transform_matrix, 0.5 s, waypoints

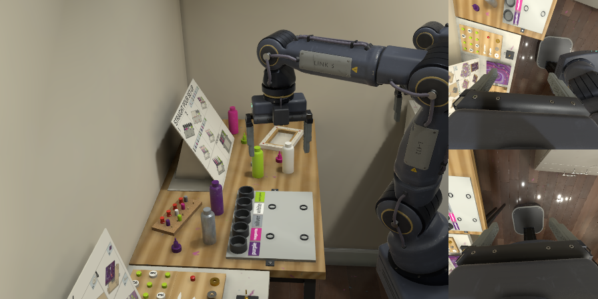R 443 41 330, 0 0 -100, 0 -100 0, 110. L 149 470 414, 0 0 -100, 0 -100 0, 110. Base. Camera -831 594 951, 88 0 -48, -3 -100 -6
right matrix: 1.000 -0.001 0.000 0.443 -0.001 -1.000 -0.001 0.041 0.000 0.001 -1.000 0.330; gripper: 0.110
left matrix: 1.000 0.000 0.000 0.149 0.000 -1.000 -0.001 0.470 0.000 0.001 -1.000 0.414; gripper: 0.110
base: 0.000 0.000 0.000

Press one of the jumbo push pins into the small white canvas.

right matrix: 1.000 -0.001 -0.001 0.445 -0.001 -1.000 -0.001 0.040 -0.001 0.001 -1.000 0.329
left matrix: 1.000 0.000 -0.001 0.151 0.000 -1.000 -0.001 0.469 -0.001 0.001 -1.000 0.414
base: 0.159 -0.001 0.203
